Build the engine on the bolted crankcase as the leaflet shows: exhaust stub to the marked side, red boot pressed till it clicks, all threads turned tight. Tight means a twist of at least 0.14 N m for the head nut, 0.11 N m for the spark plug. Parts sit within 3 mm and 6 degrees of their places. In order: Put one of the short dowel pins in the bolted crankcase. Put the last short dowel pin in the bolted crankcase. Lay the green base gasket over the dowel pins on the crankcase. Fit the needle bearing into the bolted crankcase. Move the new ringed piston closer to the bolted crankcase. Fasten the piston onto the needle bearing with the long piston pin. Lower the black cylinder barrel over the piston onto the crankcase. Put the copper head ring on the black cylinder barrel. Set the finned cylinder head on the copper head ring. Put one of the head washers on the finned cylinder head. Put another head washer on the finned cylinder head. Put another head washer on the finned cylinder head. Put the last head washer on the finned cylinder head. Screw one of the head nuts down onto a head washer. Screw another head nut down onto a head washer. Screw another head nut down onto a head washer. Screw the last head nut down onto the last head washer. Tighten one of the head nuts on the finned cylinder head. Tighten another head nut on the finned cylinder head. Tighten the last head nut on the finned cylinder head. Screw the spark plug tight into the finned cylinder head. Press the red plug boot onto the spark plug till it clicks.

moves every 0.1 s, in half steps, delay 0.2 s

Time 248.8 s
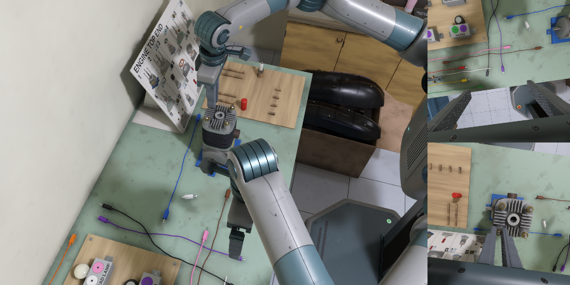C555 R499726444500600500463500407012e568664495 L516712341500600500528500596128e555669269

R501498501500648500500
R501498501500650500500
R501498501500650500500
R501498501500650500500
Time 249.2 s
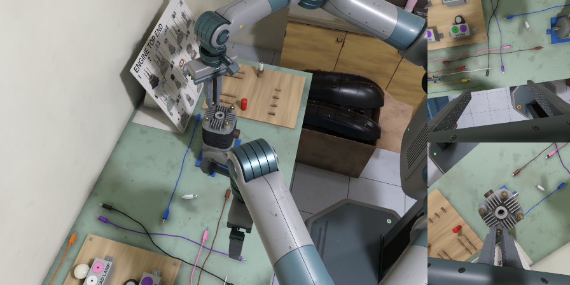C555 R499727444500600500404500472012e569659494 L516712341500600500528500596128e555668269

R503498503500650500500e504474484
R504498501500650500500
R504498501500650500500
R504498501500650500500
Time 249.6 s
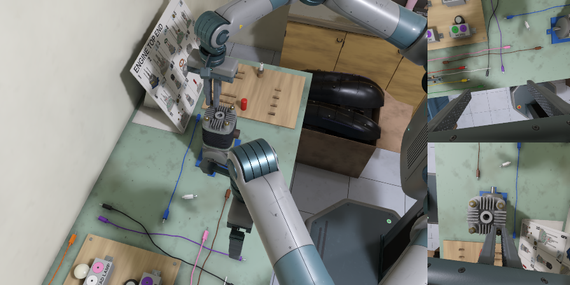C555 R499727444500600500416500554012e570655493 L516712341500600500528500596128e555669269

R503498500500652500500
R503498500500654500500
R503498500500656500500
R503498500500656500500e503472472
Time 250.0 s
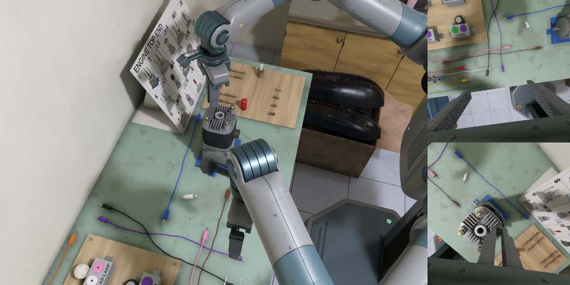C555 R499727444500600500487500599012e571651491 L516712341500600500528500596128e555669269

R503498500500658500500
R503498500500658500500
R503498500500658500500
R503498500500658500500e504470462
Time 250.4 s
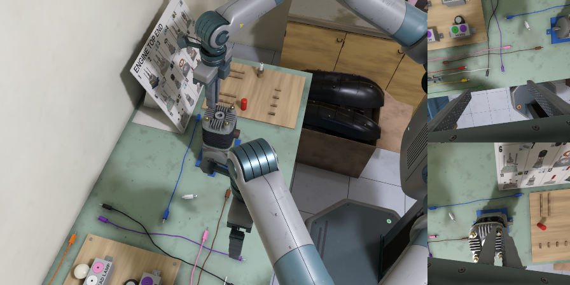C555 R499727444500600500569500573012e573645487 L516712341500600500528500596128e555669269

R503498500500658500500
R503498500500658500500
R503498500500630500500
R503498500500582500500
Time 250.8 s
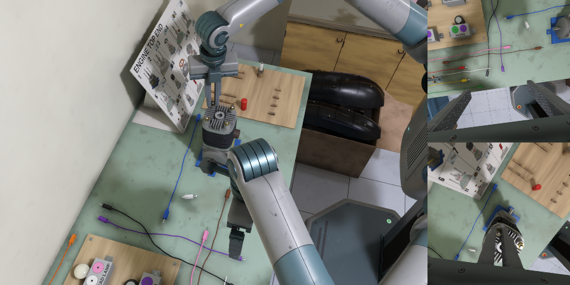C555 R499727444500600500600500491012e574639482 L516712341500600500528500596128e555669269

hold
hold
hold
hold
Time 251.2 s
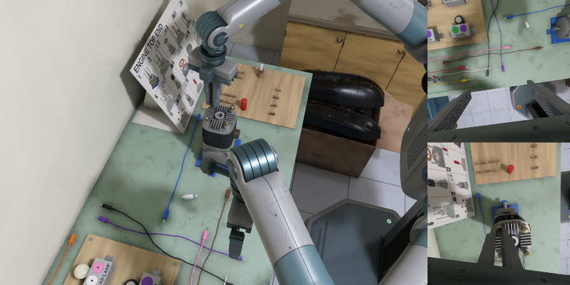C555 R499727444500600500585500447012e575637479 L516712341500600500528500596128e555669269

R503498500500466500510e490524516
R503498500500430500508
R503498500500390500500
R501498504500366500500
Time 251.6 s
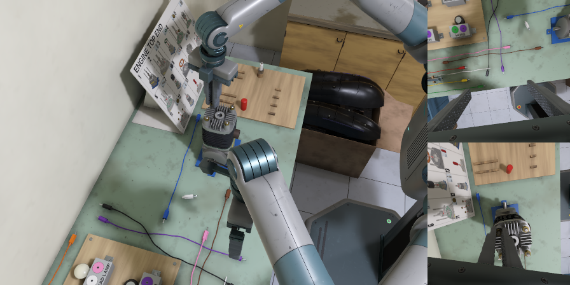C555 R499727444500600500589500454022e574639481 L516712341500600500528500596128e555669269

R503498503500350500500
R503498503500344500500
R503498503500342500500
R503498503500344500500
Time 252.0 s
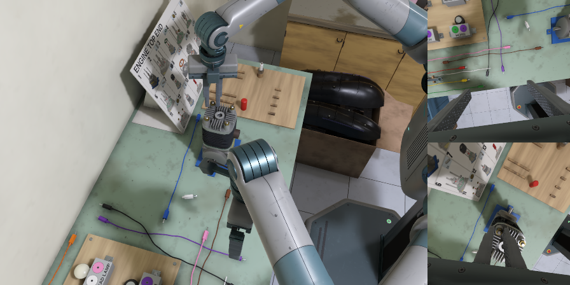C555 R499727444500600500596500527020e573645486 L516712341500600500528500596128e555669269

R504498501500344500500
R504498501500352500500
R504498501500392500500
R501498501500440500480
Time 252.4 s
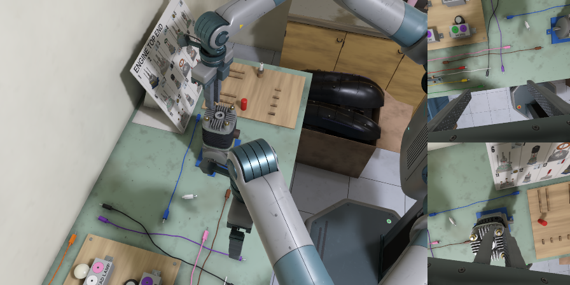C555 R499727444500600500540500592020e571651490 L516712341500600500528500596128e555669269

R503498500500480500500
R501498501500502500500
R501498501500518500500
R501498501500530500500
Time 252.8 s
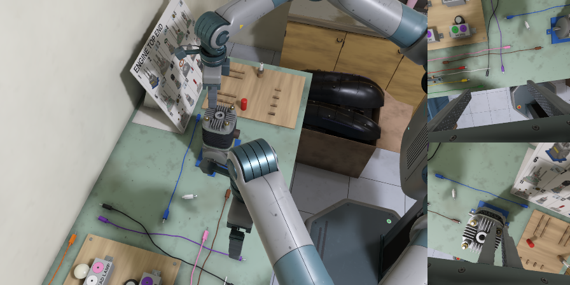C555 R499727444500600500505500600012e571653491 L516712341500600500528500596128e555669269

R501498501499540501500
R501498501499542501500
R501498501499544501500e500490489
R501498501500542500500
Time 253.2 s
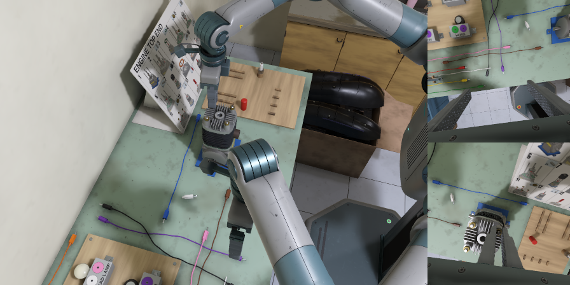C555 R499727444500600500518500598012e571652491 L516712341500600500528500596128e555669269

R501498501500542500500
R501498501500542500500
R501498501500544500500
R501498501500544500500
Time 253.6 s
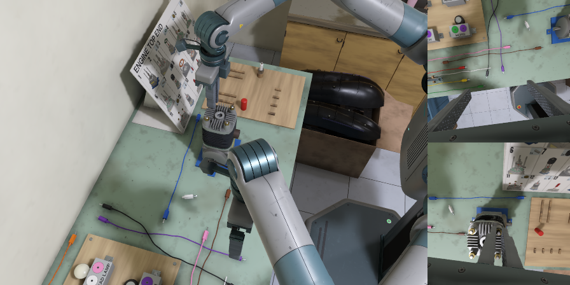C555 R499727444500600500543500590012e571650490 L516712341500600500528500596128e555669269

R501498501501544501500
R501498501501542501500
R501498501500534500500
R501498501500526500500
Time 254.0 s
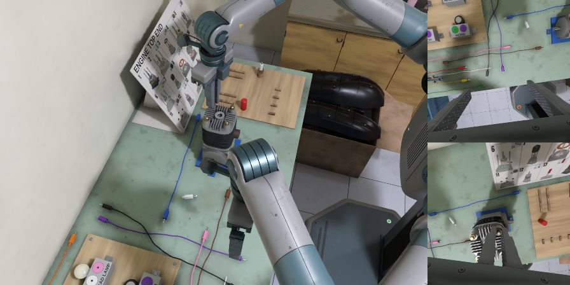C555 R499727444500600500564500577012e572648489 L516712341500600500528500596128e555669269

R501498501500520500500
R501498501500516500500
R503498500500500500500
hold
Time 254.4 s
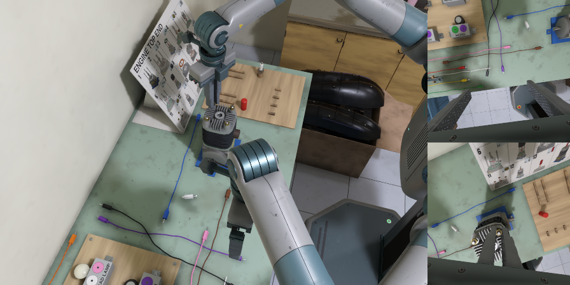C555 R499727444500600500574500567012e572648488 L516712341500600500528500596128e555669269

hold
hold
hold
R501498501500498500510
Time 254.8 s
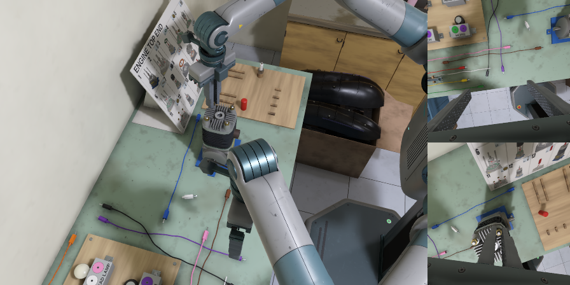C555 R499727444501600500573499568012e572648488 L516712341500600500528500596128e555669269

R501498501500498500508
hold
R504486501
R506470500499498501500
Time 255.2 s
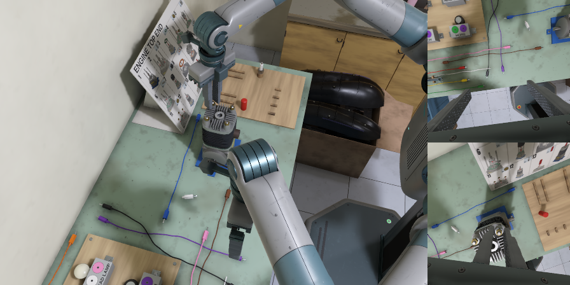C555 R499727444501600500573499569020e572648488 L516712341500600500528500596128e555669269

R513456490499480501500
R520454474499458501500
R528462457500432500500
R534472443500414500500
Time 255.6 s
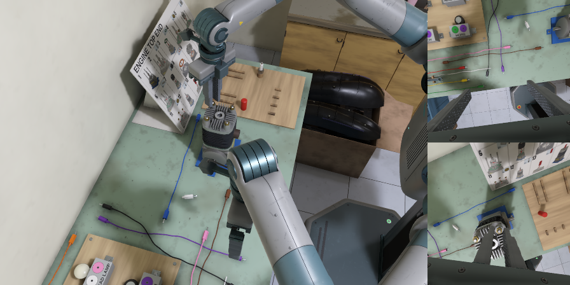C555 R500722443500600500569500572020e573646488 L516712341500600500528500596128e555669269

R541488436500402500500
R541502433499400501500
R538516442499408501500
R531530452499422501500
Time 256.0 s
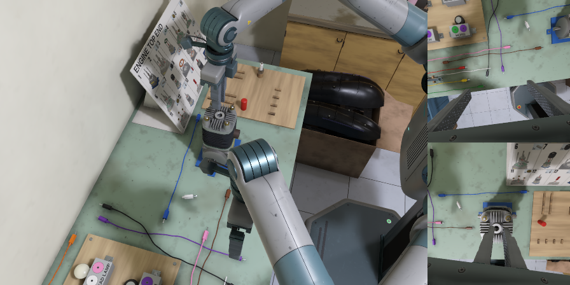C555 R505718434500600500527500596020e572646486 L516712341500600500528500596128e555669269

R522538469500446500500
R513542482
R507530493
R503518500
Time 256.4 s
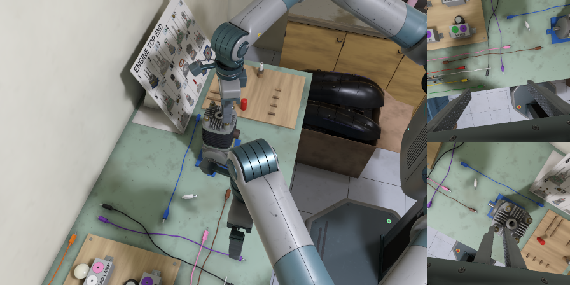C555 R509723426500600500485500599020e571649486 L516712341500600500528500596128e555669269

hold
hold
hold
hold
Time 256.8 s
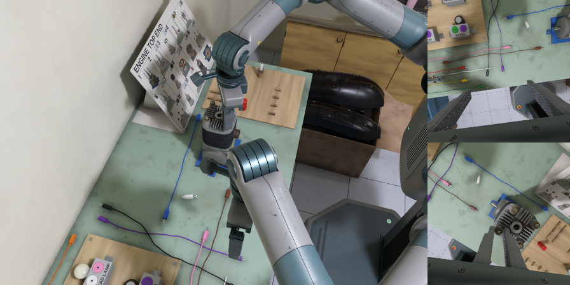C555 R509727426500600500483500599020e570650486 L516712341500600500528500596128e555669269

R504498501500502500480
R504498501500508500500e500496494
R504498501500518500500e500494492
R504498501500530500500
R504498501500538500500
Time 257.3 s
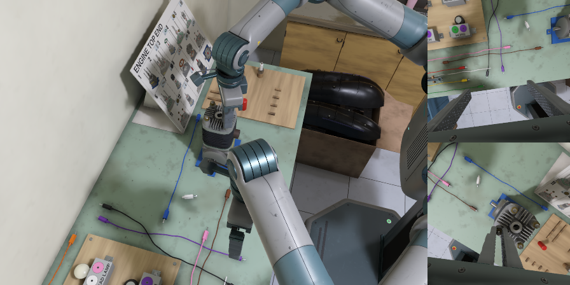C555 R509727426500600500486500599012e570650486 L516712341500600500528500596128e555669269

R504498501500540500500
R504498501500534500500
R504498501500524500500
R504498501500518500500
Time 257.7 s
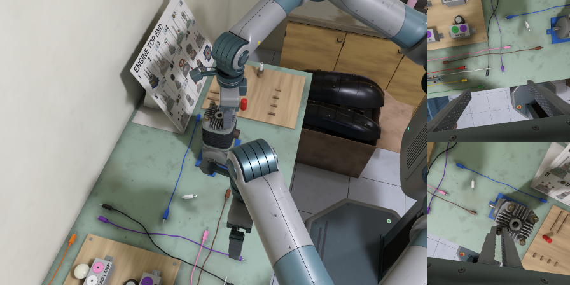C555 R509727426500600500505500600012e571648485 L516712341500600500528500596128e555669269

R504498501500516500500
R504498501500516500500
R504498501500516500500
R504498501500514500500
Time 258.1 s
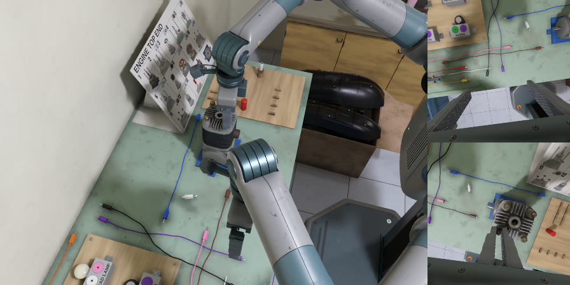C555 R509727426500600500516500599012e571647485 L516712341500600500528500596128e555669269

R504498501500514500500
R504498501500514500500
R504498501499516499500
R504498501499516499500
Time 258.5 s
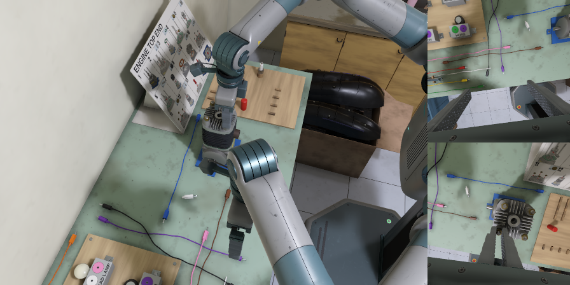C555 R509727426500600500523500597012e571647485 L516712341500600500528500596128e555669269

R504498501499516499500
R504498501500514500500
R504498501500514500500
R504498501500516500500
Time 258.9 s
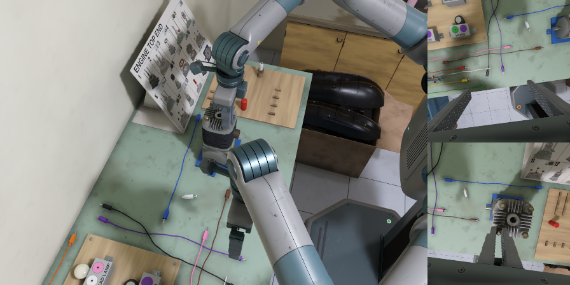C555 R509727426500600500531500595012e571647484 L516712341500600500528500596128e555669269

R504498501500516500500
R504498501500516500500
R504498501500514500500
R504498501500516500500
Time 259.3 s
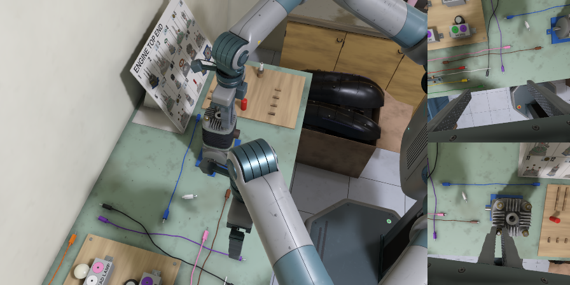C555 R509727426500600500539500592012e572646484 L516712341500600500528500596128e555669269

R504498501500516500500
R504498501500496500500
hold
hold
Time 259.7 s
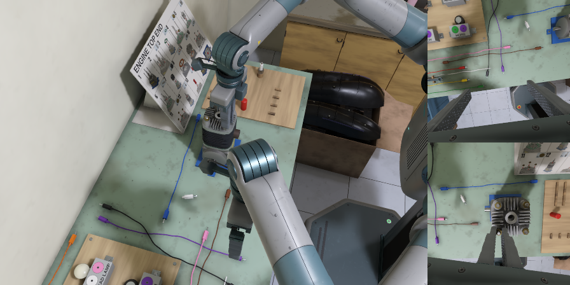C555 R509727426500600500546500589013e572645484 L516712341500600500528500596128e555669269

hold
hold
R503498503500500500510
R503498503500500500507
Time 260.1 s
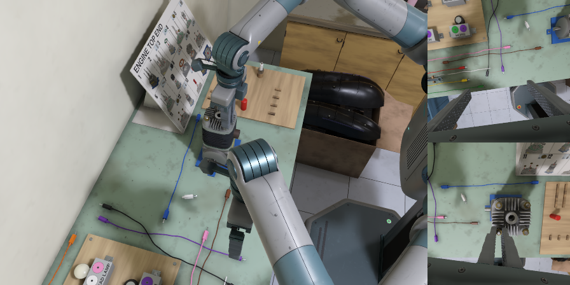C555 R510727426500600500541500591012e572646484 L516712341500600500528500596128e555669269

hold
hold
R503490500
R503478500
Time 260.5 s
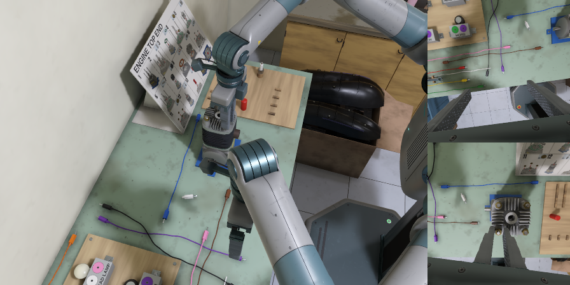C555 R510727426500600500541500591019e572646484 L516712341500600500528500596128e555669269

R506466511500490500500
R511460528500472500500
R517464551500448500500
R522474569500430500500
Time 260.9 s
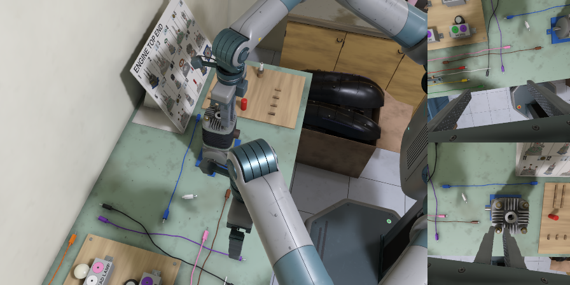C555 R510723427500600500537500593019e573644485 L516712341500600500528500596128e555669269

R522494572500424500500
R519516561500432500500
R513530541500450500500
R509538523
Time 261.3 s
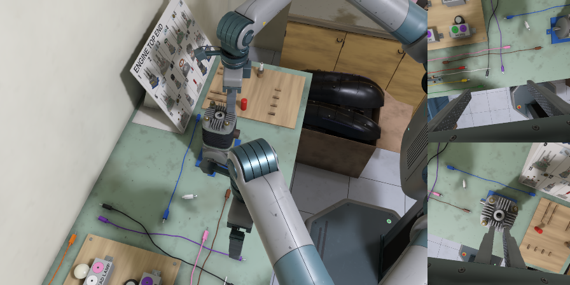C555 R513721438500600500498500600019e576646496 L516712341500600500528500596128e555669269

R504532510500488500500
hold
hold
hold
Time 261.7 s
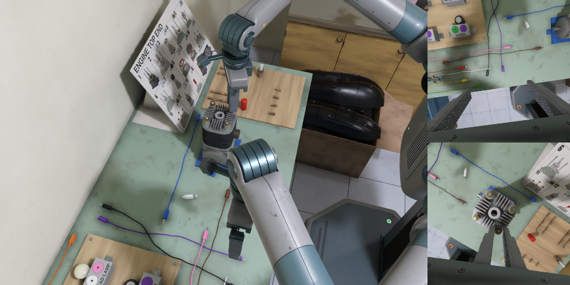C555 R514726440500600500485500599019e576649499 L516712341500600500528500596128e555669269

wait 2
R503498500
R503498497500500500481
R504498499500504500500
R503498500500508500500
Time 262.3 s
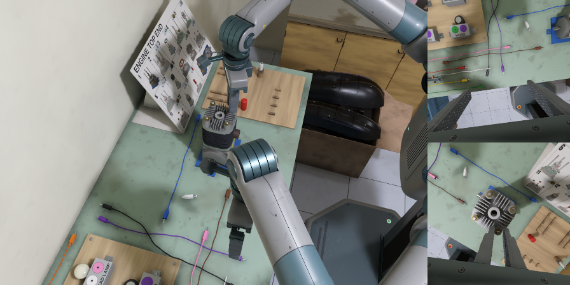C555 R514726440500600500485500599015e575650499 L516712341500600500528500596128e555669269

R503498500500520500500
R503498500500530500500
R503498500500538500500
R503498500500540500500e501488490
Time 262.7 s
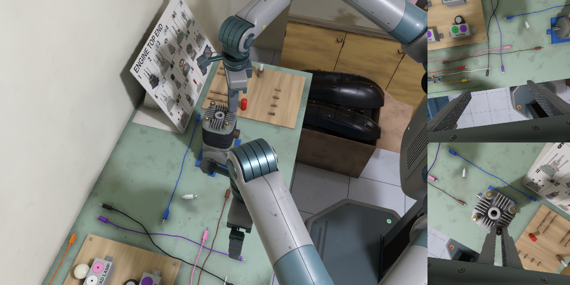C555 R514726440500600500492500600012e575649499 L516712341500600500528500596128e555669269

R503498500500542500500
R503498500500542500500
R503498500500542500500
R503498500500542500500
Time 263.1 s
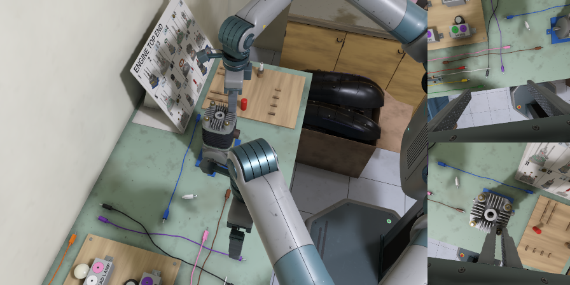C555 R514727440500600500515500599012e576647498 L516712341500600500528500596128e555669269

R503498500500542500500
R503498500500542500500
R503498500500542500500
R503498500500542500500
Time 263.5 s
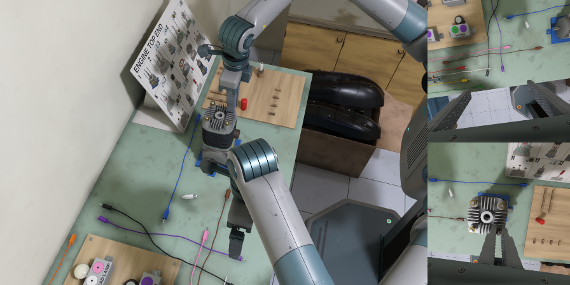C555 R514727440500600500538500592012e576645497 L516712341500600500528500596128e555669269

R503498500500542500500
R503498500500542500500
R503498500500542500500
R503498500500542500500
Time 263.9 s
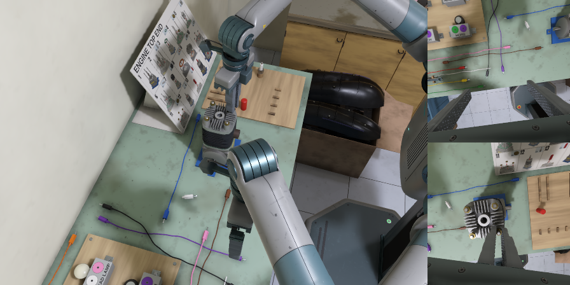C555 R514727440500600500559500581012e577643496 L516712341500600500528500596128e555669269

R503498500500542500500
R503498500499542501500
R503498500499542501500
R503498500499542501500
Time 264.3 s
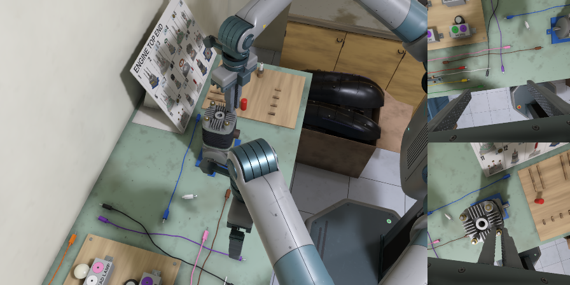C555 R514727440500600500576500565012e577642494 L516712341500600500528500596128e555669269

R503498500500544500500e501488484
R503498500500544500500
R503498500500544500500
R503498500500544500500
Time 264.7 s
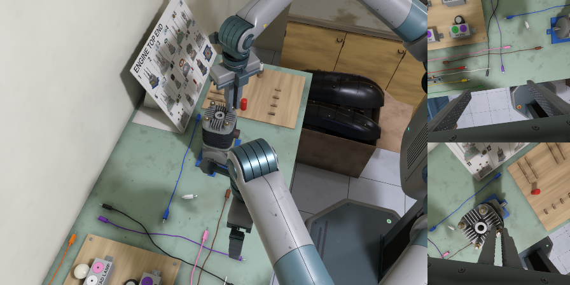C555 R514727440500600500589500545012e578639493 L516712341500600500528500596128e555669269

R503498500500544500500
R503498500500544500500
R503498500500544500500
R503498500500544500500
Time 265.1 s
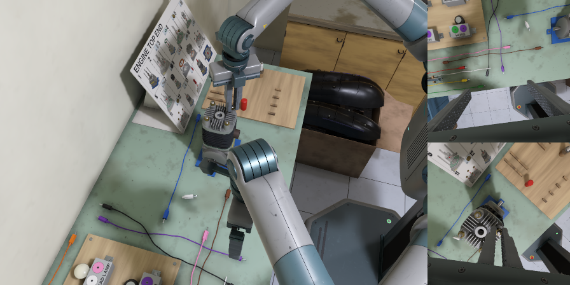C555 R514727440500600500597500523012e579637491 L516712341500600500528500596128e555669269

R503498500499544501500
R503498500499544501500
R503498500499544501500
R503498500500544500500
